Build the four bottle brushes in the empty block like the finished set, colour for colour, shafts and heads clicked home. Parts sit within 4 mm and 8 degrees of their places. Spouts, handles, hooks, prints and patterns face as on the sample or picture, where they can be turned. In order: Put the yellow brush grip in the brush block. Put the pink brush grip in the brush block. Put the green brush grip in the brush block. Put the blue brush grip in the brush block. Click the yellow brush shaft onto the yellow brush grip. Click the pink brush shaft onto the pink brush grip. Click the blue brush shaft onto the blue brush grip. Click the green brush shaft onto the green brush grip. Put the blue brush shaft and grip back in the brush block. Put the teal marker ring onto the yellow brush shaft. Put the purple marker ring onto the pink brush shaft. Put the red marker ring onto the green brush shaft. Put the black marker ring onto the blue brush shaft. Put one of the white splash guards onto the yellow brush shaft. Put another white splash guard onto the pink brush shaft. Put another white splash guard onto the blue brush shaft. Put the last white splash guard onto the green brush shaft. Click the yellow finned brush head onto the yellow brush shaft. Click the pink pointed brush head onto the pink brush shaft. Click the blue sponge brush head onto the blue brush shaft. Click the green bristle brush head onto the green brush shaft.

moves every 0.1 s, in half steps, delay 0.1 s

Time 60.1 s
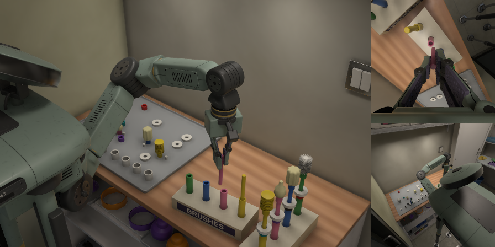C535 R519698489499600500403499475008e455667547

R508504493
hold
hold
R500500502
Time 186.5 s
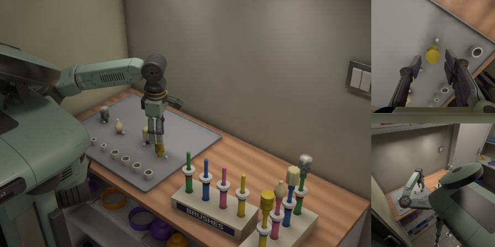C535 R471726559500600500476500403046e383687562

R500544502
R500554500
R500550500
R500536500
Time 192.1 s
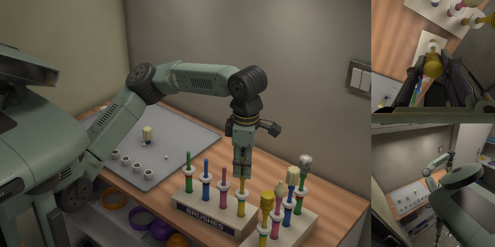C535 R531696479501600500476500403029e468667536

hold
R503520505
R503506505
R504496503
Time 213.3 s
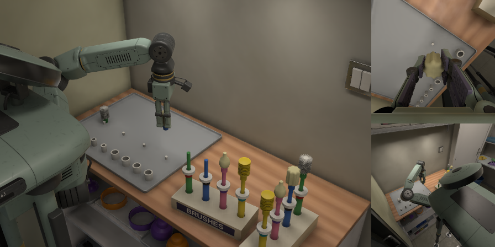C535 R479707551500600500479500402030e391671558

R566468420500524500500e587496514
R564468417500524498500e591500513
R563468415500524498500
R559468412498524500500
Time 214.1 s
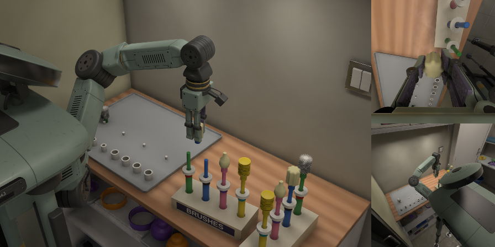C535 R504693515499600500447499415030e428665556

R522478413500512498500e570500480
R514488431498508498500e554504485
R507500455498506500500
R503504476
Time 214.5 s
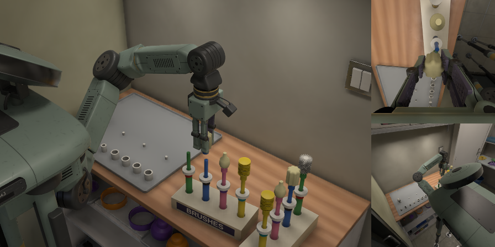C535 R508690498500600500441500419030e442663551

R500504490
hold
hold
hold
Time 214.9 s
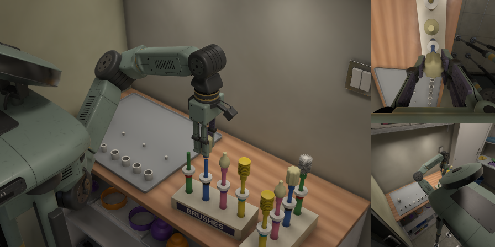C535 R508690496500600500440500420030e444663550

R500508502
R500514502
R500520502
R500522500
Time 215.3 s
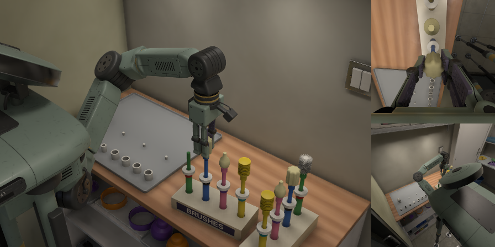C535 R508692496500600500440500420030e443664551

R500522500
R500522500
R500528500
R502534502
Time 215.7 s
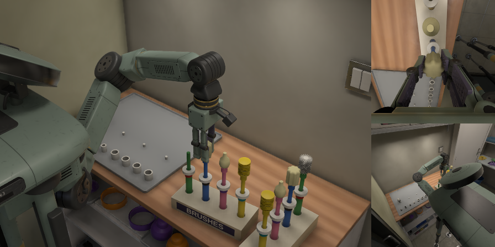C535 R507696496500600500440500420030e443665552

R502536502
R502542502
R502534502
R501532504
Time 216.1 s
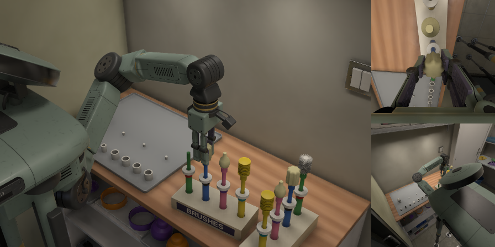C535 R507697496501600500440500420030e443666552

R503520505
R503506505
R502496502
R500490500
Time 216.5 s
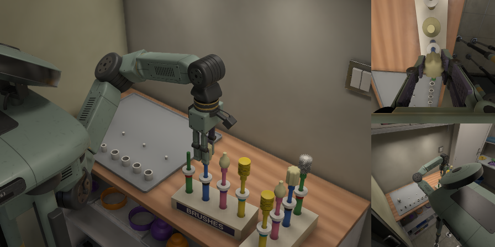C535 R508697496500600499440499420030e443666552

R498488500
hold
hold
hold
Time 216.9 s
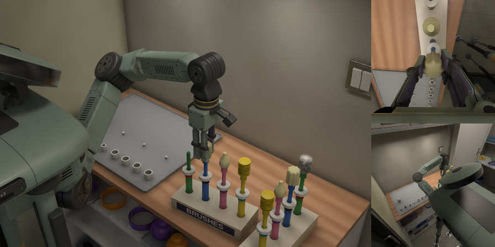C535 R508695496500600499440500420030e443665552

R500508500502500500500
R500514500
hold
hold
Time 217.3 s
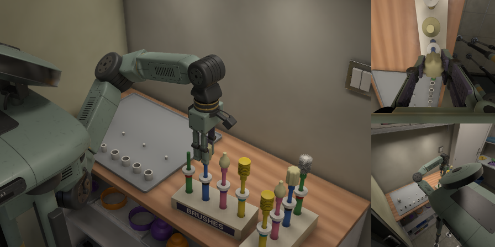C535 R508697496500600500440500420030e443666552

R500504500500500500518
hold
hold
hold
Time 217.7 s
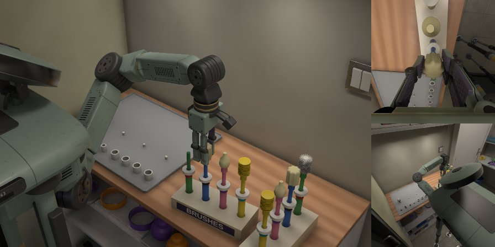C535 R508697496500600500440500420036e443666552

hold
hold
R500496500
R500484500
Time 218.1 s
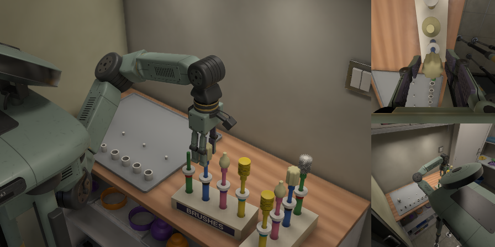C535 R508697496500600500440500420048e443666552

R500470500
R500450502
R493438505
R476444517
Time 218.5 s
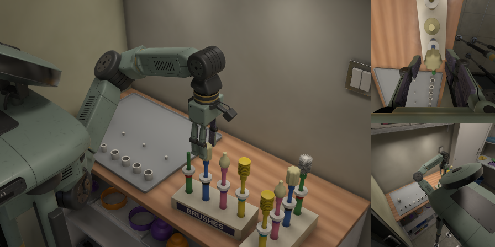C535 R507689497500600500440500420048e443663550

R457464532
R436490550
R421510563
R413526574
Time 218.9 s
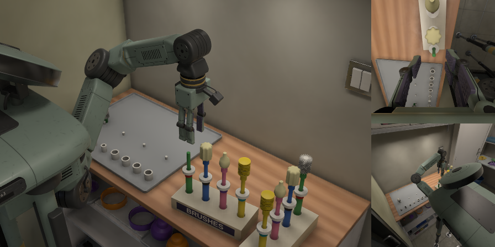C535 R497684504501600500440500420048e436662553

R417534577e404546541
R421536577e396540529
R424536580e390534516
R425536586e386534507
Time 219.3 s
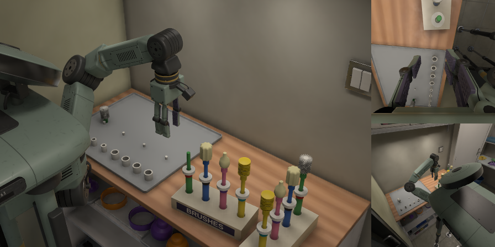C535 R481690520501600500440500420048e416672561

R429536587e390534499
R431536588e395532492
R433536588e394520478
R435536589e394502461
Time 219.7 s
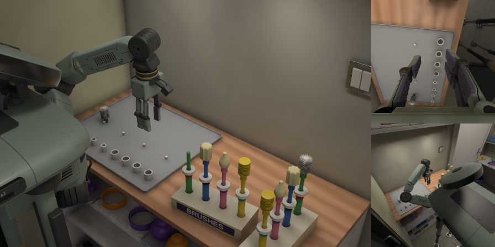C535 R464699541500600500440500420048e387680561

R437534589e400488449
R438534591e410478442
R440536594e427488450
R440534592e447510471
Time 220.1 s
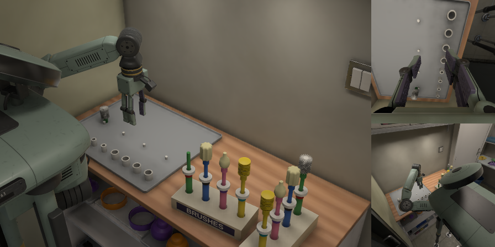C535 R453705558500600499440500420048e371678553

R442536594e457510473
R439536596e466512479
R442534592e474516486
R442534592e479504485
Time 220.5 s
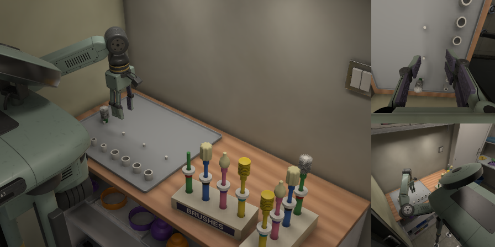C535 R440713578500600499440500420048e361680547

R442534592e484502488
R438534593
R438536589
R442534584
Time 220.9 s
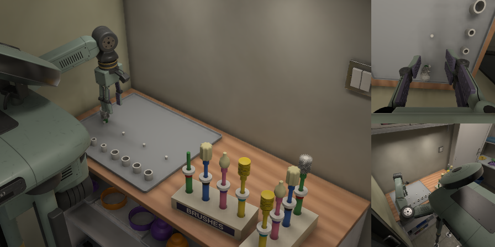C535 R428720597500600499440500420048e358682546

R450528573
R465520552
R476514536
R490506516
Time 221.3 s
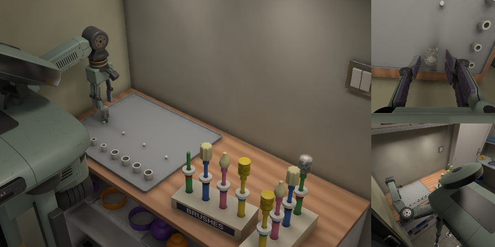C535 R418725610500600499440500420048e357687548

hold
hold
hold
R502512500
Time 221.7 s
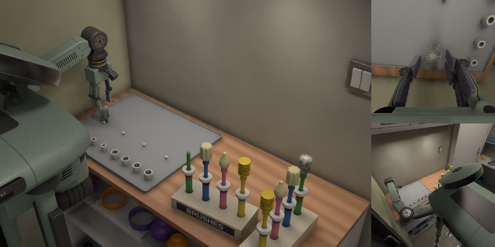C535 R417726612500600500440500420048e358688548

R500528500
R500546500
R500558500
R500552500
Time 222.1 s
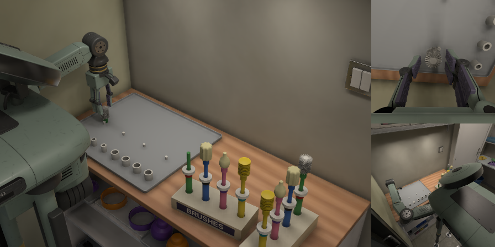C535 R417733612500600500440500420048e357691548

R500538500
R500518500
hold
R500502500
